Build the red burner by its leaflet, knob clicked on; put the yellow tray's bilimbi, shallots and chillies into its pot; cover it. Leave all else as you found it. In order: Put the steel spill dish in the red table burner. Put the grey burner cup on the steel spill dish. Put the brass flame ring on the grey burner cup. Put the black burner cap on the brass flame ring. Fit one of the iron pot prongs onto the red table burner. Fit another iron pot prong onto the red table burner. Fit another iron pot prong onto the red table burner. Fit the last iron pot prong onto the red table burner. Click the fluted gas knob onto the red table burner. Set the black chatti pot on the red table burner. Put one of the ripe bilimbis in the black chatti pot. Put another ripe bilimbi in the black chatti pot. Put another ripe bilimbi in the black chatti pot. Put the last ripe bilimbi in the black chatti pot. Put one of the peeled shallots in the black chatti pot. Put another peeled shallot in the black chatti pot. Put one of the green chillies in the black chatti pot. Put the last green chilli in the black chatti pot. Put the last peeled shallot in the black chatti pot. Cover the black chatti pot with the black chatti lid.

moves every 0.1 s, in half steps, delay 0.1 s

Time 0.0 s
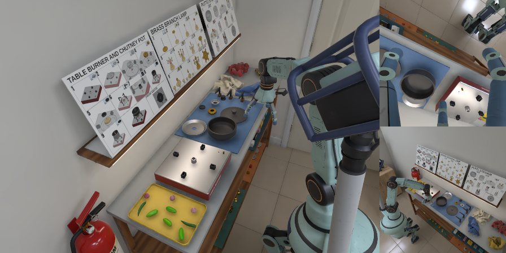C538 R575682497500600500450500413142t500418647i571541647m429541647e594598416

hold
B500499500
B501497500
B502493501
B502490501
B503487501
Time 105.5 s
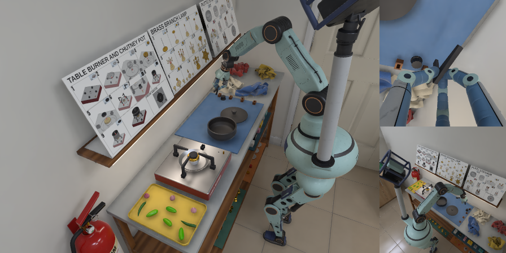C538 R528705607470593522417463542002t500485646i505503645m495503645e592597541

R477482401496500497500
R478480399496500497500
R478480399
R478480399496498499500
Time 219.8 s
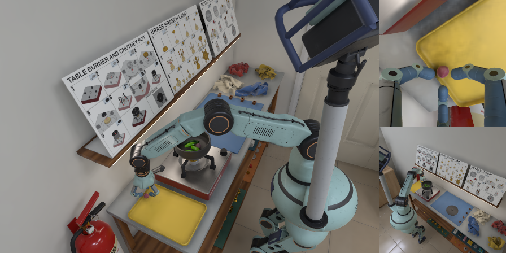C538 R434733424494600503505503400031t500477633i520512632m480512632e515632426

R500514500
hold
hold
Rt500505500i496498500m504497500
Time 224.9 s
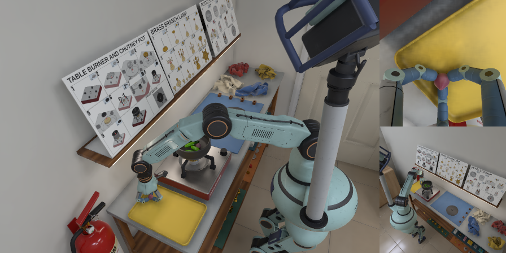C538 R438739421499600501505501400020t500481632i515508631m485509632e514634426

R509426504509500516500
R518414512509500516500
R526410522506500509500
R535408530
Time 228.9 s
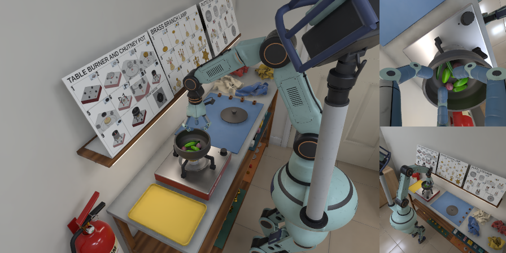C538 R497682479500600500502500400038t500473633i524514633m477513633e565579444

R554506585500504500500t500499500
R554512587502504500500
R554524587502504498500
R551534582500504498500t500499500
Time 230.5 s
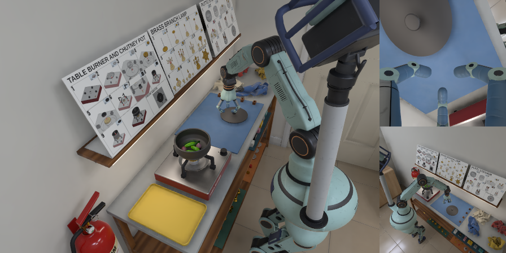C538 R540711549500600500491500400042t500471633i525514633m475514633e569598485

R551542580502504500500
R549542577502504500500
R537542559
R525540540502502500500
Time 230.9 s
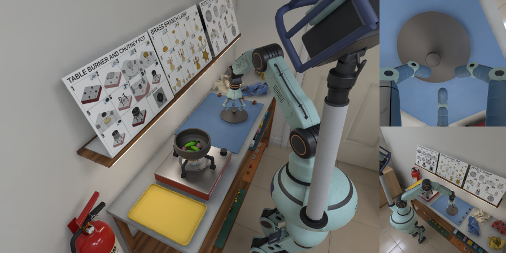C538 R552722568500600499488499401044t500471633i526515633m474515633e573610498

R512524519
hold
R500500500
hold
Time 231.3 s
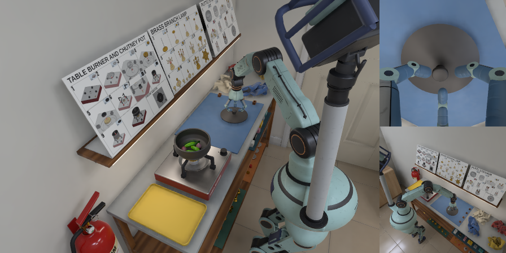C538 R554726572500600500487500401044t500471633i526515633m474515633e574616502

R500502502
R495518503
R493534505t500501500i499499500m501499500
R493538503
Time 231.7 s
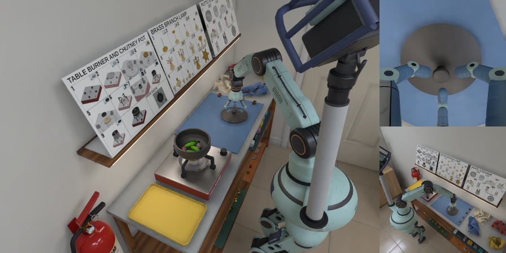C538 R553729572500600500487500401044t500471633i526515633m474515633e574617503

R498532502
R500518500
hold
hold
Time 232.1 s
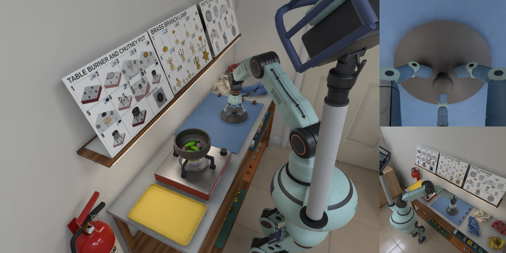C538 R553734572500600500487500401042t500471633i525514633m475514633e573621505

Rt500506500i494497500m506497500
Rt500512500i489494500m511494500
Rt500512500i489494500m511494500
Rt500509499i490494499m510494499
Rt500506499i495497499m505497499
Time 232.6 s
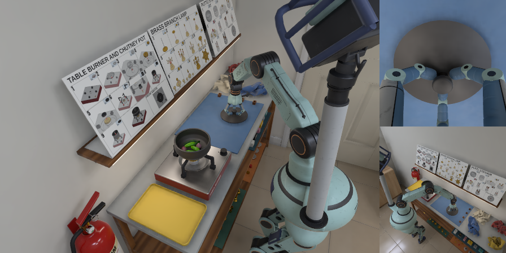C538 R553734572500600500487500401022t500482633i517510633m483510633e573621505

Rt500499498i495497497m505497497
Rt500507493i486492489m514492489
Rt500514488i478488480m522487479
Rt500516487i477487478m524487477
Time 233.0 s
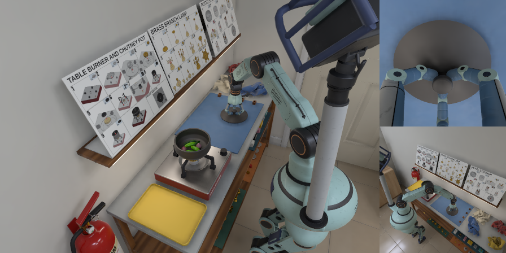C538 R553734572500600500487500401017t500483632i513507633m486508633e573621505

Rt500514489i479488480m523488480
Rt500511492i483491486m518490485
Rt500510492
Rt500510493
R500494500
R500470500t500512491i481489483m520489483
R495444493t500511492i482490485m519490484
R481432465t500513490i480489482m521488481
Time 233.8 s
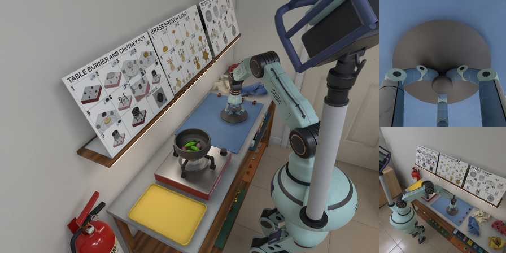C538 R553732572500600500487500401016t500483632i513507632m486507633e573620504

R466430438t500515489i478488479m523487479
R454432423t500516488i477487478m524487477
R451436419
R452440417
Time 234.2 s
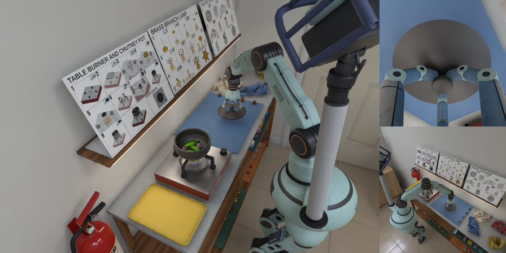C538 R546718561500600500487500401016t500483632i514507632m486507633e571606494

R450440414
R450442416
R448440414
R452442417
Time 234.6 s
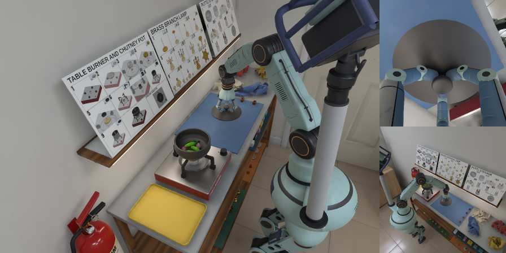C538 R536706542500600501487500401016t500483632i514507632m486507633e569593479

R450440416
R450442416
R450440416
R452442417
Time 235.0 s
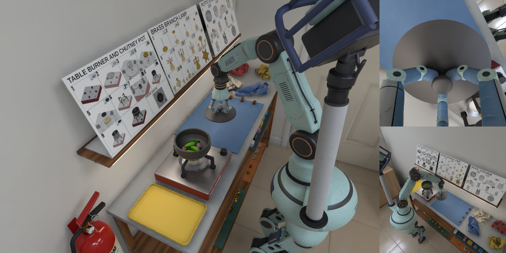C538 R526696526500600500487500401016t500483632i514507632m486507633e568584465

R450442416
R450446416
R447452412
R446466407
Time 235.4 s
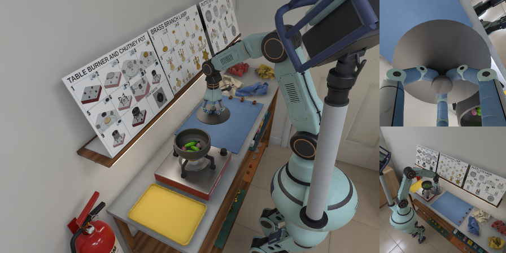C538 R516684508500600500487500401016t500483632i514507632m486507633e570579453

R444482407
R442490406
R442494404
R442494402
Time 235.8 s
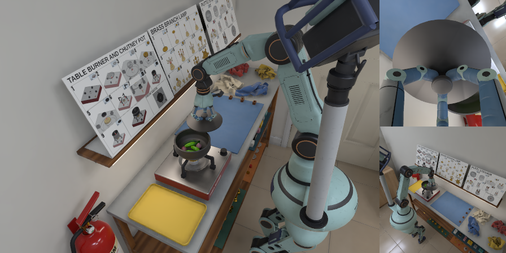C538 R503678485500600500487500401016t500483632i514507632m486507633e570577445

R446496407500500500500m523486477
R454500423
R467506444
R482504470
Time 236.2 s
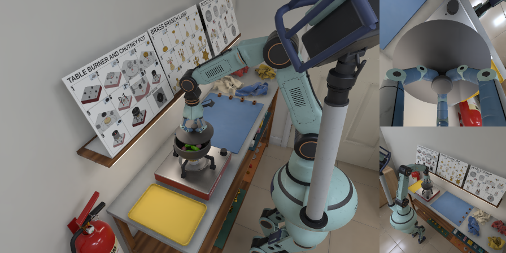C538 R491678465501600501487501401016t500483632i514507632m486507633e565578441

hold
R500496500
hold
R500498500
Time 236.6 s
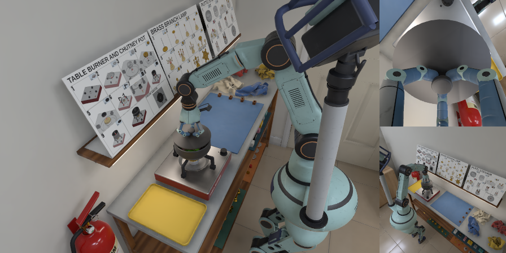C538 R489679461500600500487500401016t500483632i514507632m486507633e564578440

R500506500498500502500
R502514500495500503500
R502514500497500504500
R502512500
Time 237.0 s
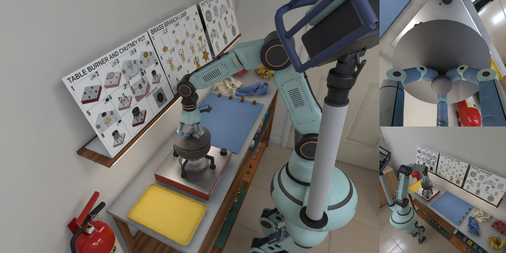C538 R489681461499600498487498401016t500483632i514507632m486507633e563578440

R500510498
R500512500t500512492i481490484m519489484
R500508500t500504497i493496495m507496495
Rt500499500i501500500m499500500
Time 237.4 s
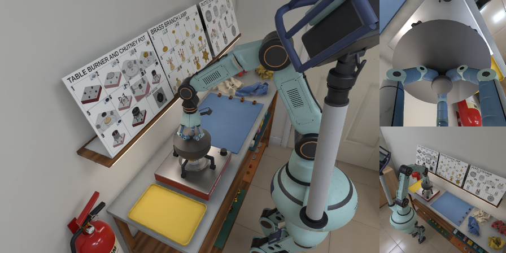C538 R489684461498600498487498401016t500483632i514507632m486507633e562579441

Rt500497500i503502500m497502500
Rt500495500i505503500m496503500
R502502500t500485501i513508500m487508500
Rt500487502i514509500m486509500
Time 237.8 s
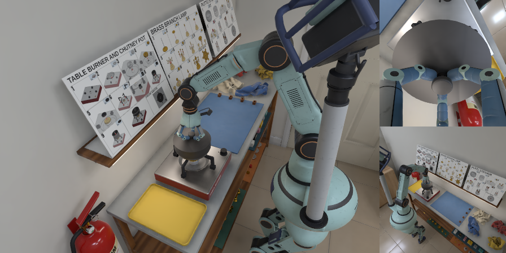C538 R489685461498600498487498401023t500479632i517509632m483509632e562579441

Rt500489502i513509500m487508500
Rt500494502i504503500m496503500
Ri499499501m502499501
Rt500497501i497498501
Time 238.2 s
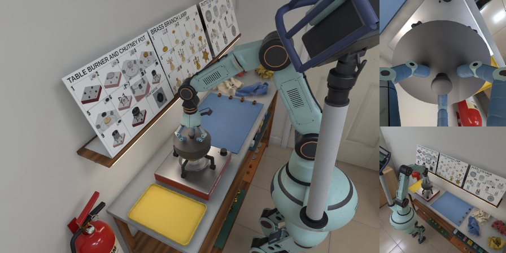C538 R489684461498600499487498401051t500468632i529517632m471517632e562579441

Rm503499500
Rt500502500i497498499m503498498
R500498500t500508497i491495495m509495495
R500478500t500512495i486492492m513492492
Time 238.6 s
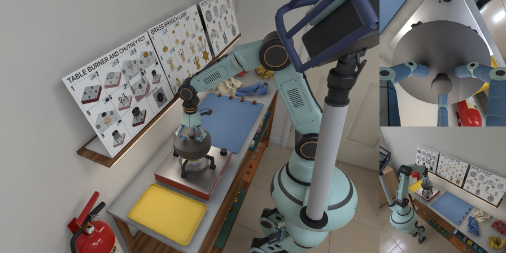C538 R489684461498600499487498401045t500468632i526515632m475515632e562579441

R502456500t500510496m511494494
R511440496t500503499i496498499m504498498
R525434489t500495503i506504505m495503504
R546444477t500487509i516509512m484509511
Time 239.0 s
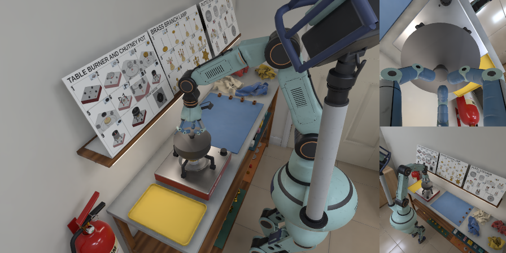C538 R491674461498600498487498401023t500478629i515509626m485509626e567577439

R564458464t500491506i511506505m489506505
R571464461t500492506i514508511m486508511
R571468463t500496504i505503502m496503503
R555476470t500492509i509505510m491505510
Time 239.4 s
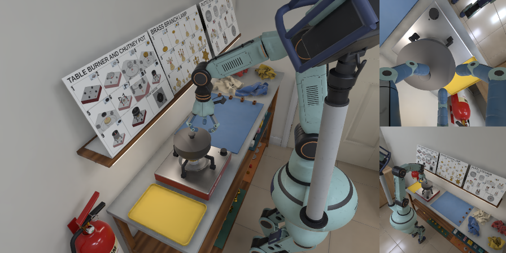C538 R505665453497600499487498401055t500465637i531518639m469518638e582571434

R535484481t500494507i505503506m495503506
R516492491
hold
hold
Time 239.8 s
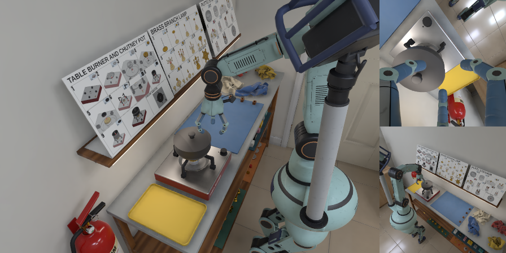C538 R512662450498600499487498401069t500459645i537521645m463522645e592569431

hold
Rt500498500
hold
hold
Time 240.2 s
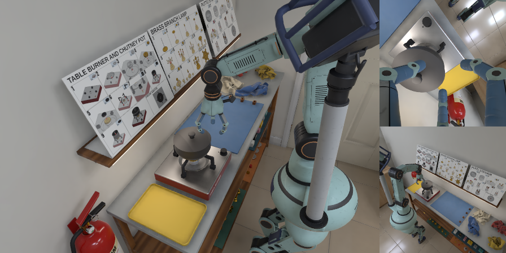C538 R512662450498600498487498401070t500458645i537521646m463522645e591569431

hold
hold
hold
hold
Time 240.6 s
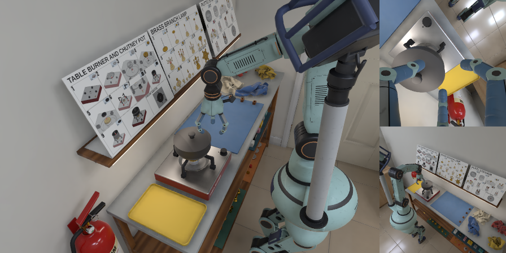C538 R511662450498600498487498401071t500457645i537521646m463522645e591569431

hold
hold
hold
hold
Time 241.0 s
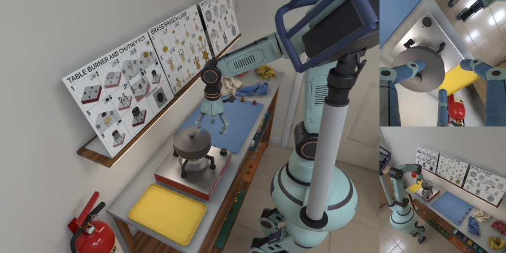C538 R511662450498600498487498401071t500457645i537521646m463522645e591569431

done
